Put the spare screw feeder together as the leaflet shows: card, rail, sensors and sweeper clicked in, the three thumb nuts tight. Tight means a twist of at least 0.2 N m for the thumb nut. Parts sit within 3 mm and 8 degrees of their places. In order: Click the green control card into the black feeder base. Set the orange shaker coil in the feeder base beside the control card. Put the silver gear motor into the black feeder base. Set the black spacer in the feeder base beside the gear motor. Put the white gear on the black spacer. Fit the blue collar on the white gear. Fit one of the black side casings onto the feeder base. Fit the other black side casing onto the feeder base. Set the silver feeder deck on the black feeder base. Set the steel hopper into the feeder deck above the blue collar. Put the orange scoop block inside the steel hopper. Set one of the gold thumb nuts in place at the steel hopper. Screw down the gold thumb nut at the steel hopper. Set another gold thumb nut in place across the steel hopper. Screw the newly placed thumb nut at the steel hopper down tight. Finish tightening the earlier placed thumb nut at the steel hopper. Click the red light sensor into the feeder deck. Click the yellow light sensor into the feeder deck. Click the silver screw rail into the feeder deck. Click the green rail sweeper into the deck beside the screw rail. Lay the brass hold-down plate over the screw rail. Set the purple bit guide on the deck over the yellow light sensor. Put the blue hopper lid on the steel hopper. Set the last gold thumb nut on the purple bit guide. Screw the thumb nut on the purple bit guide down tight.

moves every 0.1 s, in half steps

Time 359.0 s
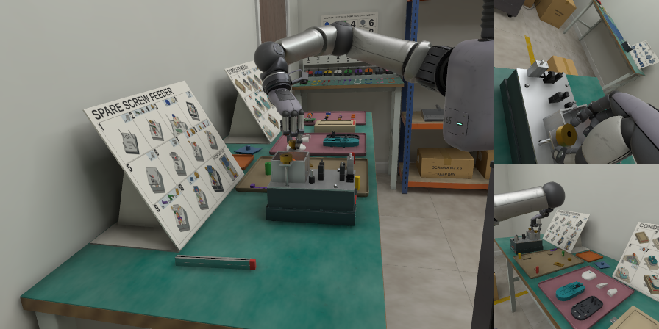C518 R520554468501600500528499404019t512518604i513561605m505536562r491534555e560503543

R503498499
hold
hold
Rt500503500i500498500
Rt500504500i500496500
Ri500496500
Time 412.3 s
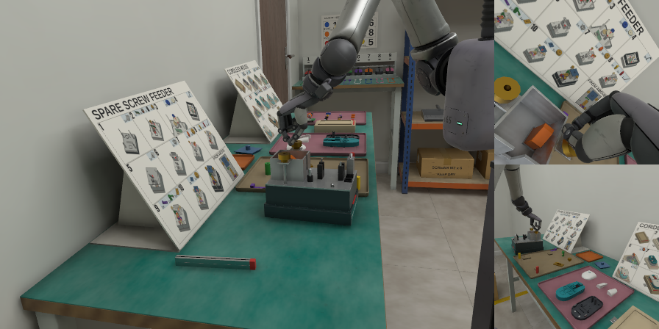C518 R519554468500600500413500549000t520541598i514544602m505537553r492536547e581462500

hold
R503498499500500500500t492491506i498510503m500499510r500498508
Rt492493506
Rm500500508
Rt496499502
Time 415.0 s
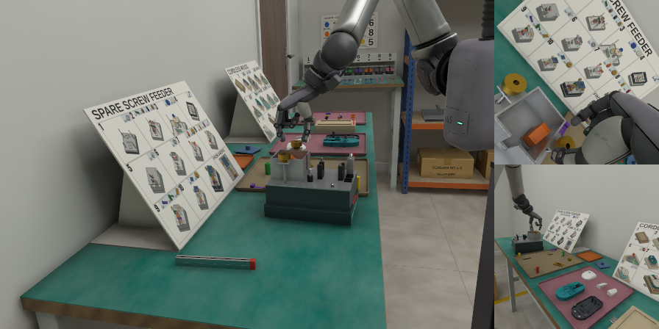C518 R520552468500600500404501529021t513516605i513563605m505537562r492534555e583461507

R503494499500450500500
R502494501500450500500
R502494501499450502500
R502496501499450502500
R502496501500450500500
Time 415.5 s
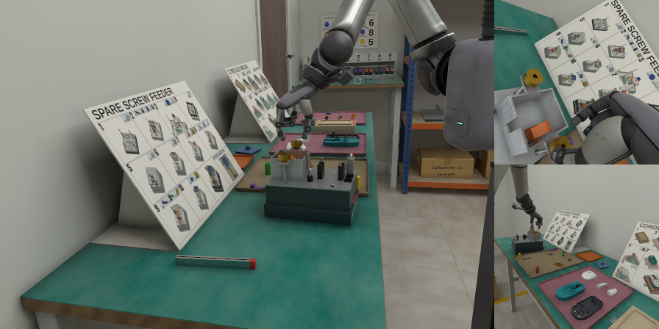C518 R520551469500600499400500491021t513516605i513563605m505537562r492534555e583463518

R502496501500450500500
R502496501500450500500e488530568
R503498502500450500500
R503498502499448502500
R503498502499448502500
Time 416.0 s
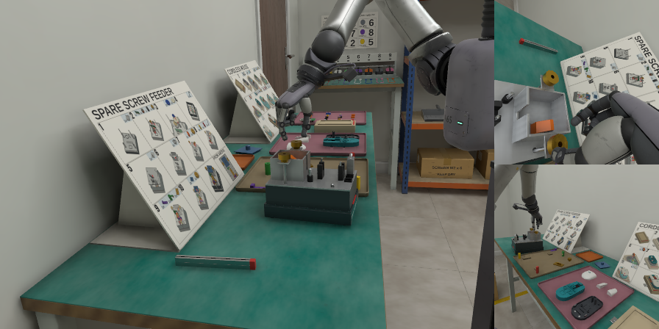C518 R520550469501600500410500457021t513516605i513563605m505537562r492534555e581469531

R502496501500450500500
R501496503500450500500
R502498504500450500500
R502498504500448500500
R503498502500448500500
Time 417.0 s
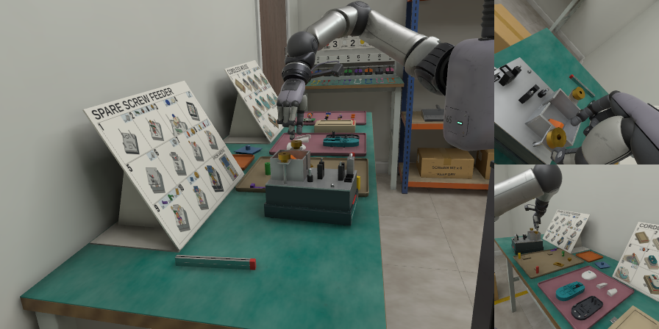C518 R521549471500600499460500409021t513516605i513563605m505537562r492534555e573492550

R503498499
hold
hold
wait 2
Rt500499500i500502501m500500501
Rt500493501i501509502m499501512
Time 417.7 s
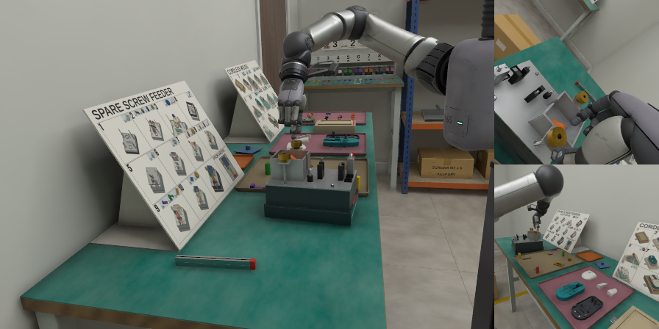C518 R521549471500600499467499406022t513516605i513563605m505537562r492534555e573494551

Rt500483501i504518501m498513530
Rt500477499i505519499m499539540
Rt500480497i505517497m501549530
Ri504510497m502537512
Ri502505499m501521501
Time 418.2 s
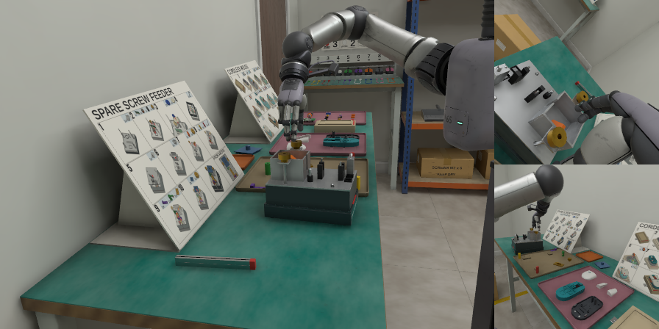C518 R521549471500600499467499406080t513492604i519587605m505581606r492534555e573494551

hold
Rt500499500
hold
hold
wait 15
R501502498502508501500t500511501i500491501m500493500
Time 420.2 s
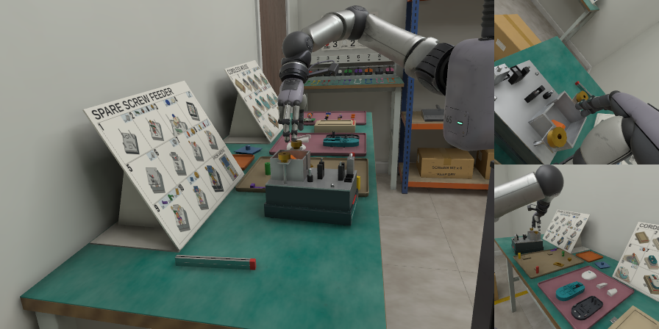C518 R521549471500600499467499406081t513489603i520589604m505589605r492534555e573494551

R500508496502516501500t500517501i500486501m500488500
R502512494502526501500t500515501i500487500m500488500e508484495
R502516494502532501500t500512500i500489500m500488500
R500516496502526501500t500513500i500488500m500488500
R502516497t500506500i500489500m500488500
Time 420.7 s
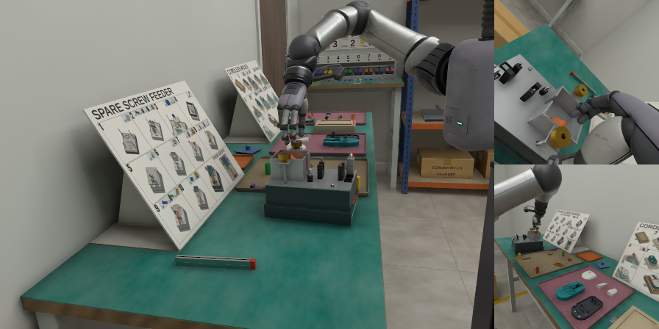C518 R521552471500600500453500412049t513510605i519570605m505572605r492534555e574490549

R501516498500508500500t500505500i500495500m500495500
R501512498t500503500i500497500m500495500
R501508498t500504500i500498500m500498500
Rt501515497i500492499m500492498r500500498
Rt500504499i500497499m500497499r500501500
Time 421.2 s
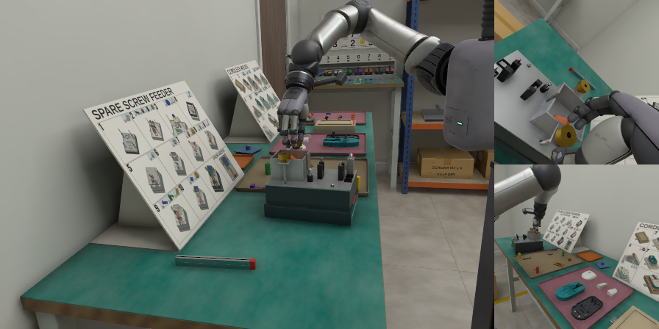C518 R521554471500600500449500414031t513518604i519561605m505563605r492534555e574490549

Rt500498500i500501500m501500500r500500501
Rt499493501r500500501
Rt500495501m500502501
hold
hold
Rt500506500i500495500m500495500
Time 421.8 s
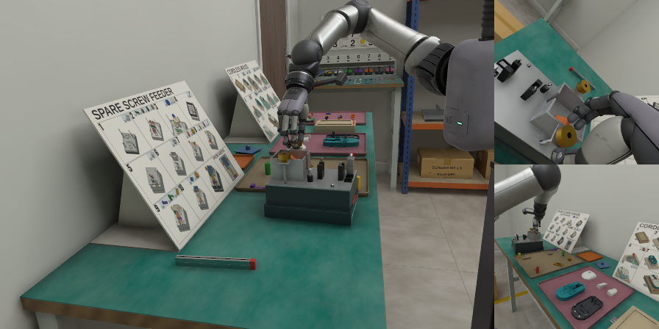C518 R521554470500600500450500414035t513516604i519562605m505563605r492534555e574490549

Rt500506500
Rm500495500
Rt501508498i500497499m500496498
Rt500501500i500499500m500498500
Rt501509498i500496499m500496499r500500499
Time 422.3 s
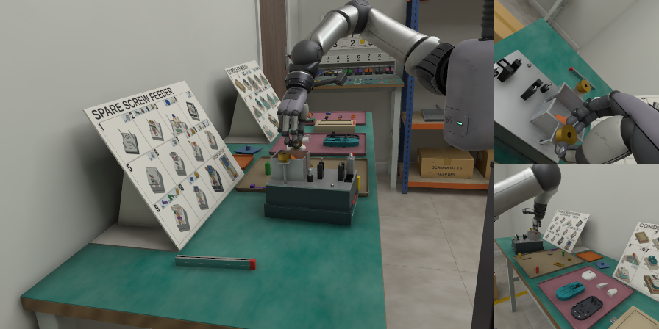C518 R521554471500600500449500414021t513523604i519556605m505556605r492534555e574490549

Rt501518494i499491498m500492497r500500497
Rt503530487i498485495m499486494
Rt504531485i498484495m499486494
Rt504532485i498483494m500486494r500500498
Rr500500498
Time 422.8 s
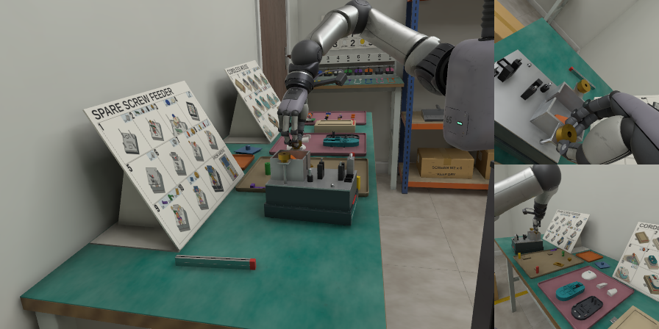C518 R521554471500600500449500414016t513525604i519554605m505553604r492534552e574490549

Rm500486494r500500498
Rr500500498
hold
Rt504532484r500501498
hold
R500498496500502500500
R500498496500512500500r500501498
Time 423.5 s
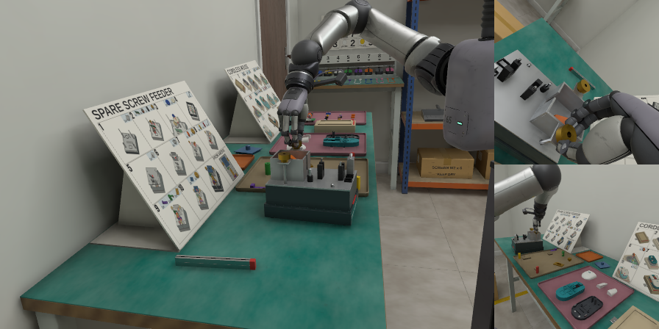C518 R521554471500600500449500414016t513525604i519554605m504553604r492535548e574489549

R500498496500526500500
R501498498500536500500
R499498497500540500500
R499498497500530500500
hold
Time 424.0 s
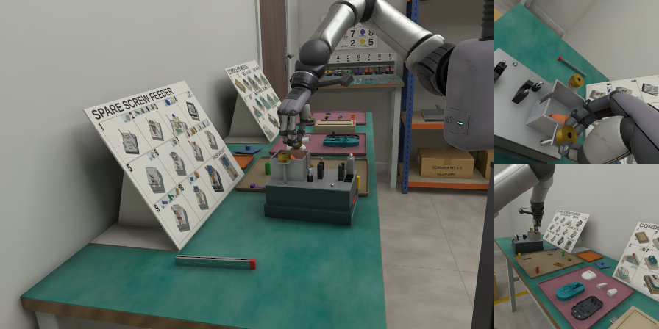C518 R522554470500600500433500426015t509525604i520553605m505553605r492536547e576481544

hold
Rt510532484r500501500
hold
hold
R499500497502518501500e505478482
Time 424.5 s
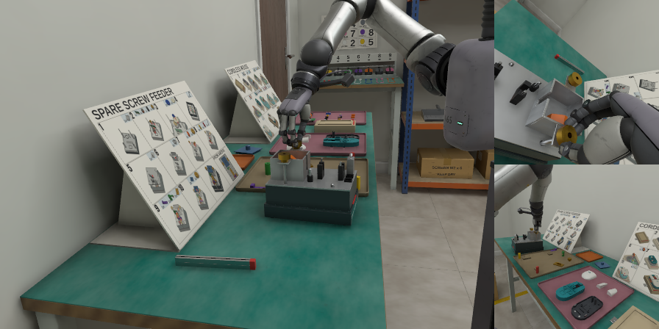C518 R522554470500600500431500428015t509525604i520553605m505553605r492537547e577480543

R499500497502534501500
R499498497502546501500t511532484
R499498497500550500500
R498498499500552500500t514532484m499485493
R498498499500550500500
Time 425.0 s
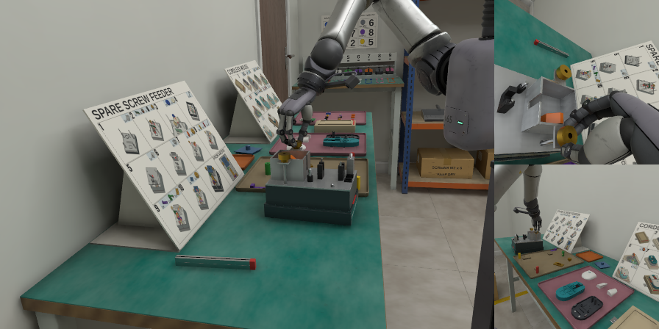C518 R522554470500600500412500452015t507526603i520552604m504554605r492537547e580471533

R498498499500538500500
Rt516533483
hold
hold
Rt516532483i497484493m502488494
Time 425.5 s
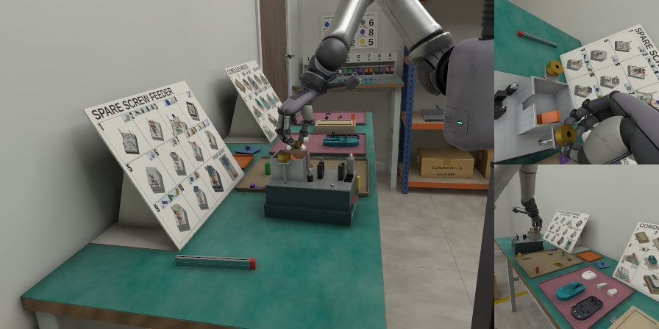C518 R521554471500600500407500464013t508526603i521553605m503551604r492537547e581467528

hold
hold
Rt515532483i495482493
hold
hold
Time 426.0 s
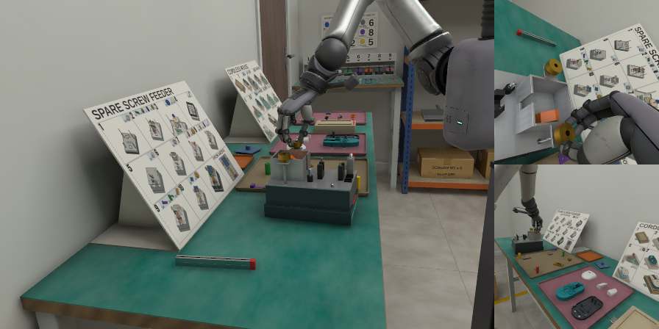C518 R521554471499600501407500464014t511526603i518555605m505550604r492537547e581467528

R502498497500500500500
hold
R503500492
Rt513532483m499492496
Rt512529486i500483493m499493496
Rt506514496i500492498m500497499
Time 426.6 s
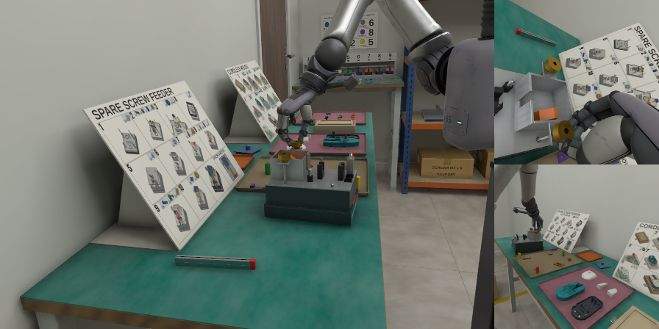C518 R521554472499600501407499464012t513527603i517555605m505547602r492537547e581467528

Rt500499500i499500500m501501501
Rt500498500i499502500m501503501
Rt500498499i499503500m501504500
Rt501498499i500504500m500505500
Rt502493500i501507500m500511501r500499503
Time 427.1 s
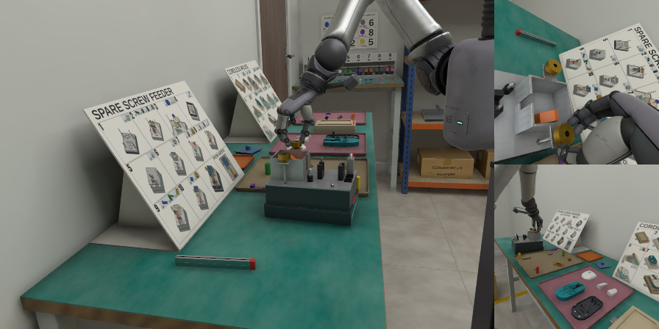C518 R521554471499600500407500464020t510522603i517558605m505551603r492537547e581467528

Rt503493501i501504500m500513502r500499504
Rt502494501i501502500m500511502r500499504
Rt501498501i502500500m500504501r500499504
Rr500499504
Rt500501500m500498500r500499504
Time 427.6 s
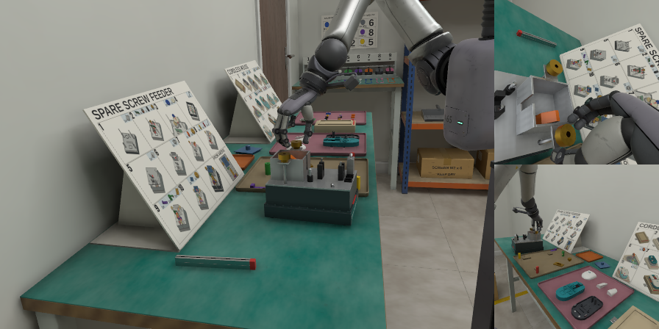C518 R521554471500600500407500464035t513515605i519562605m505563605r492535553e581467528

Ri501500500
hold
hold
R502492497500494500500
R502488494501484498500
R502486494501472498500
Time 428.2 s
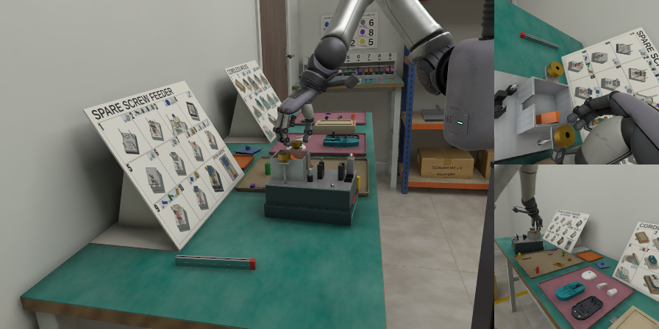C518 R521553471500600501408500460033t513516604i520562605m505562605r492534555e581467529

R500490496500460500500
R501492498500452500500
R501494498500450500500
R500496500500448500500
R498496499500448500500
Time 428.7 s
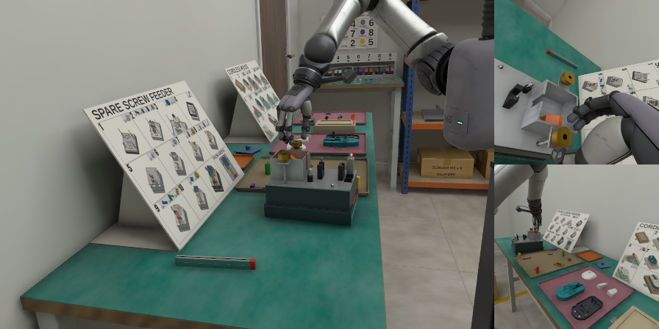C518 R521552470500600501426501432033t513516604i520562605m505562605r492534555e579476540

R501496498500448500500
R501496498500448500500
R501496498500448500500
R501496498500448500500
R500496500499448502500
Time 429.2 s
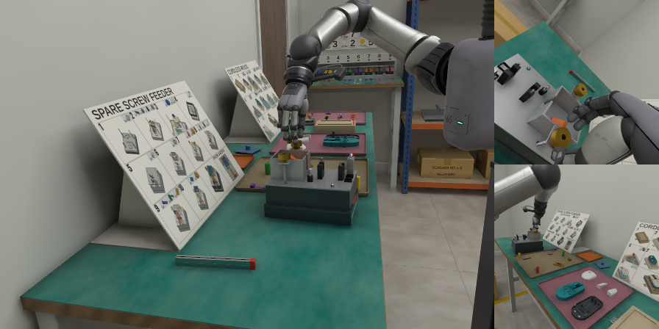C518 R521552470500600501455501411033t513516604i520562605m505562605r492534555e574489548

R501496498499448502500
R501496498500448500500
R501496498500448500500
R501496498500448500500
R501496498500448500500
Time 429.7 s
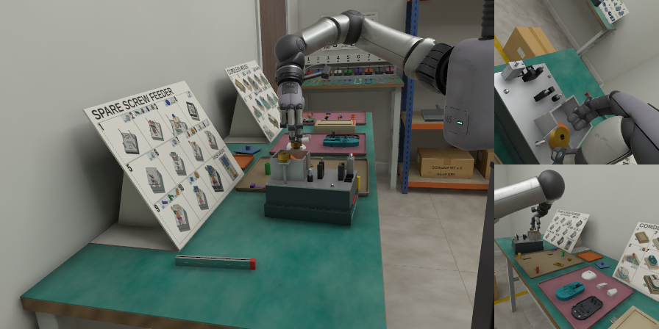C518 R521551471500600501490501401033t513516604i520562605m505562605r492534555e569496549

R501496498500448500500
R501496498500448500500
R501496498500448500500e473524483
R501496498500448500500
R501498498500448500500
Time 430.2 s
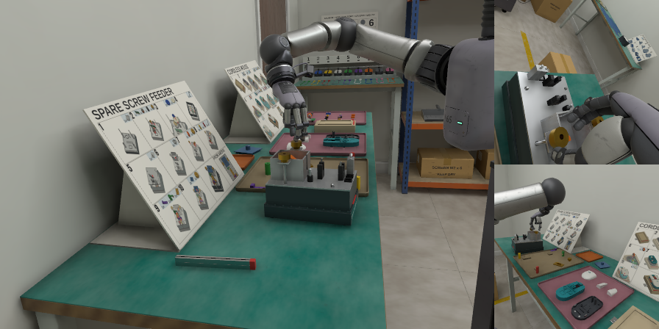C518 R521551471500600501522501403033t513516604i520562605m505562605r492534555e564501546

R501496498500450500500
R501496498500450500500
R501496498500450500500
R501496498500448500500
R501496498500448500500
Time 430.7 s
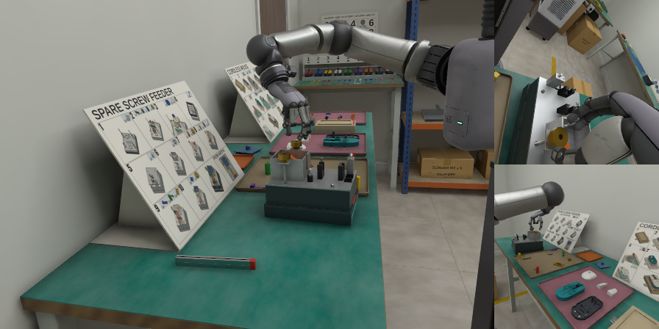C518 R521550471499600500558500419033t513516604i520562605m505562605r492534555e558502540

R501496498501448498500
R501494498500452500500
R501496498500466500500
R501496498500480500500
hold
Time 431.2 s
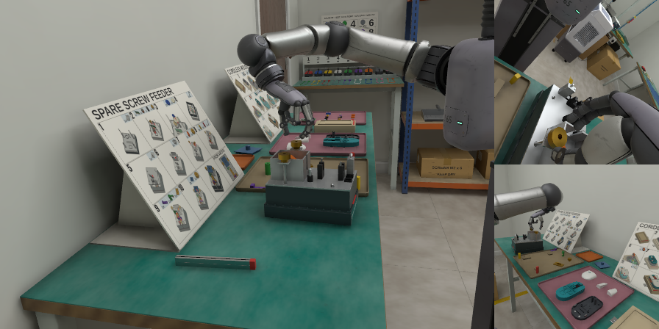C518 R521549471500600500577500436033t513516604i520562605m505562605r492534555e555503534

hold
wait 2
Ri500501500
Rt500494501i499508501m499493497
Rt499484501i496518501m499482483
Rt500477500i495521500m500476467
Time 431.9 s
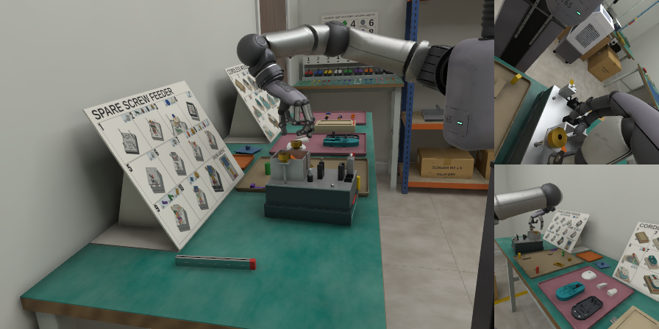C518 R521549471500600500578500437043t513507606i518575607m504548595r492534555e554503533

Rt500479498i495519497m501483463
Ri496510497m501493476
hold
Rm500500496
hold
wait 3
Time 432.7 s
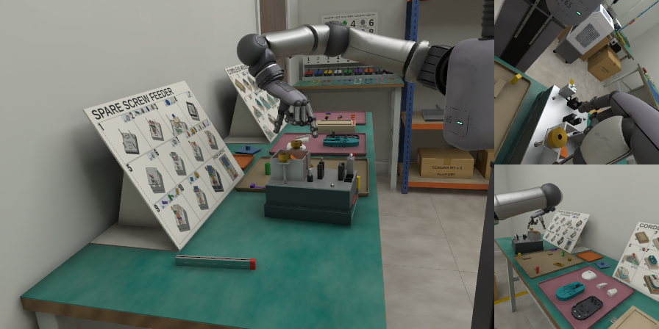C518 R521549471500600500578500437061t513490603i513589604m505537562r492534555e554503533

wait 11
R502504497t500504501i500490501
R503508495502496501500t500511501i500483501
R505514496502494501500t500513501i500484501
R505516496500492500500t500513500i500486500
R504518498500494500500t500511500i500488501
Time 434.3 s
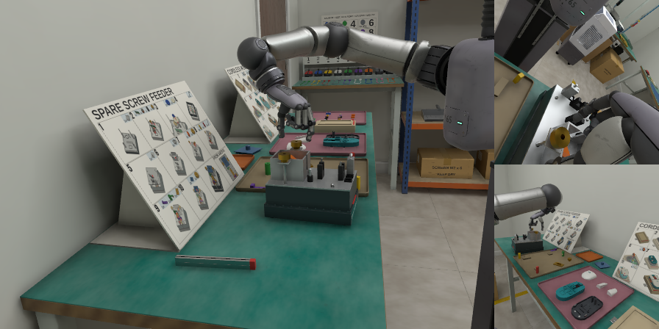C518 R521551470500600500579501439039t513503605i513570605m505537562r492534555e554504533

R502516497t500512500i500494500
R501514498t500511500i500495500
R501512498i500492499
Rt500499500i500498500
Rt500502500i500497500
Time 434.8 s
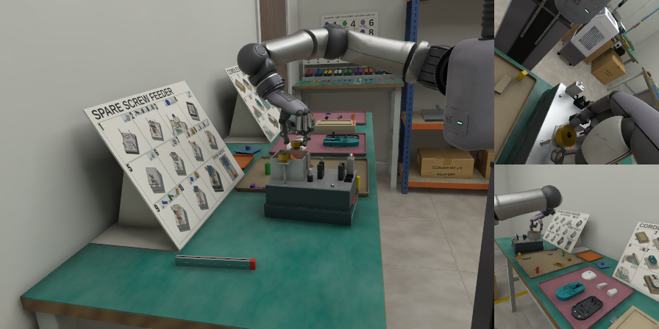C518 R521554470500600500580500440021t513514605i513560605m505537562r492534555e553505533

Ri500502500
hold
hold
Rt500504500i500497500
hold
Rt501515497i502486497m500500498r500500499
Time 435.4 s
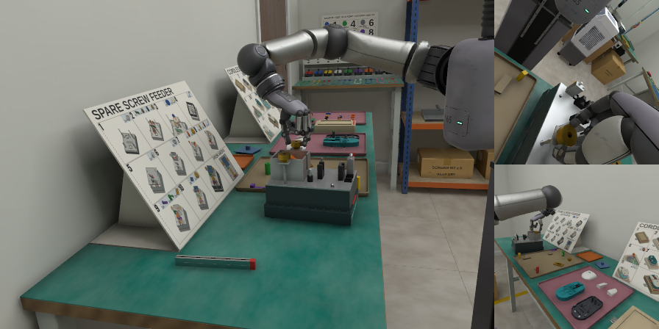C518 R521554470500600500580500440015t513520605i513558605m505537562r492534555e553505533

Rt500503500i500498500m500500501r500499500
Rt501514496i501487496m500500499r500500499
Rt502521492i503479492m500500497r500500498
Rt502525490i503476490m500500497
Rt503529487i504471486m500500497r500500498
Rt503529486i501470485m500500497r500500498
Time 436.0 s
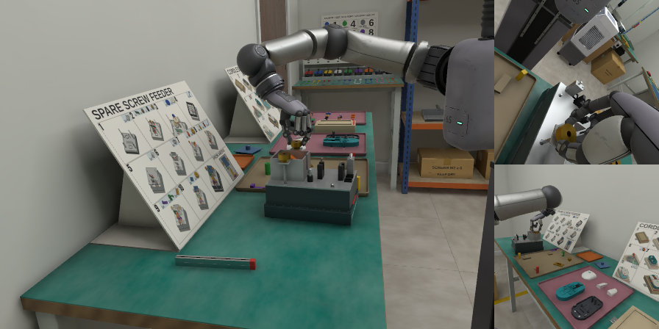C518 R521554470500600500580500440008t514525604i519554605m505537559r492534553e553505533

Rt503531485i499470484r500500498
Rt505531485m500500497r500500498
hold
Rm500500498r500500498
hold
Rm500501498r500501498
hold
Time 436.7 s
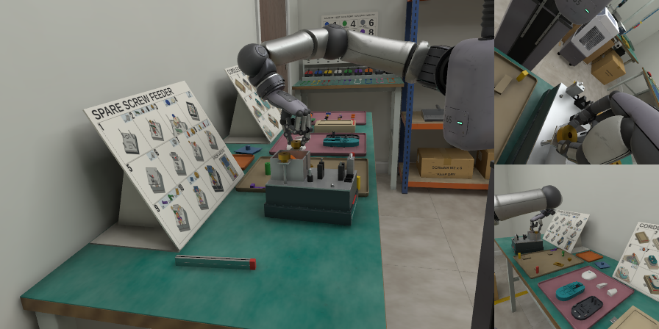C518 R521554471500600500580500440008t512525604i514554604m505538553r492535548e553505533

hold
R500498496500516500500r500501499
R500500496500532500500
R500500496500546500500
R500500496500550500500e520500536
R500500496500538500500t508532484
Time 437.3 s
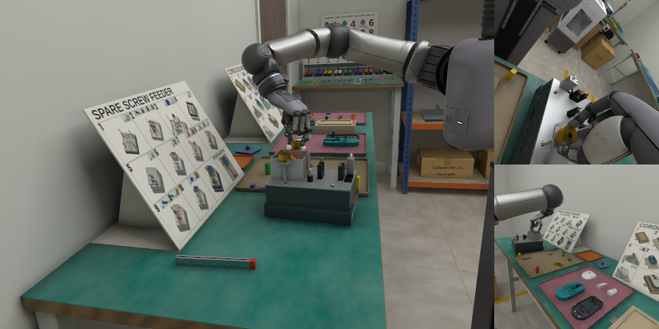C518 R522555471500600501567500426008t510525604i515554604m505538553r492536547e556504537

hold
hold
Rt512532484
hold
hold
R499500494500514500500t513532484
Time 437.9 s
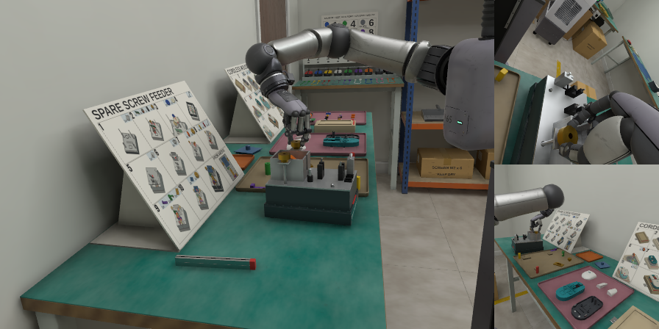C518 R522555471500600501560500420008t508525604i515553604m505538553r492536547e557504539

R499500494500528500500
R499500494500538500500
R499500494500542500500t514533483
R498500496500544500500
R496500495500542500500t517533483i503472485
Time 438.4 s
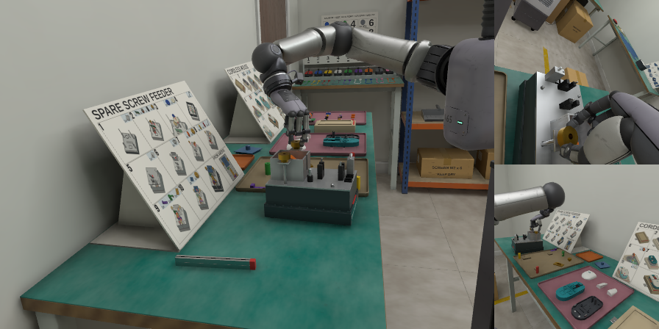C518 R522555471500600501544501410008t507525603i516552604m505538553r492536547e560503543

R496500495500532500500
hold
Rt518534482
hold
hold
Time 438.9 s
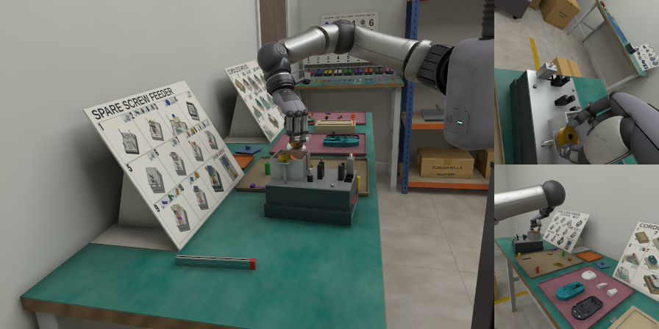C518 R522555470501600501530501405008t507524603i515552604m505538553r492536547e562502545

R496500495499512502500t519534482
R496500495499518502500
hold
R497500498500512500500
hold
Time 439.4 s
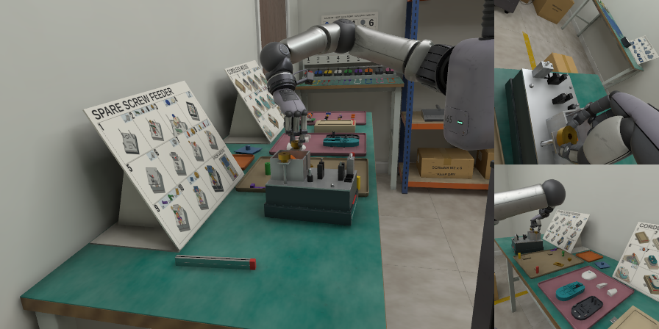C518 R522555470500600500524500403009t508524604i515552604m505538553r492536547e563502546

hold
hold
R499500497500500500500
hold
hold
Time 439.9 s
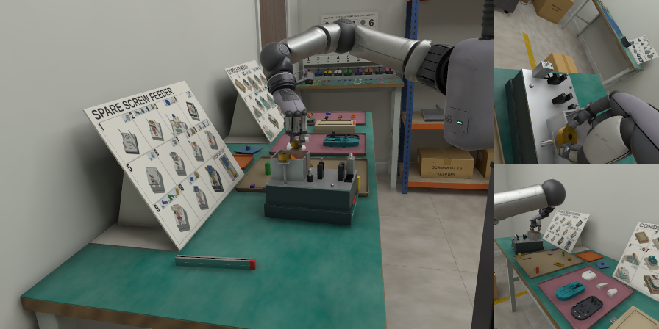C518 R522555470500600500524500403009t508524604i515553604m505538553r492536547e563502546

hold
R501500498500500500500
Ri504473486
hold
hold
Rt517534482i504474487
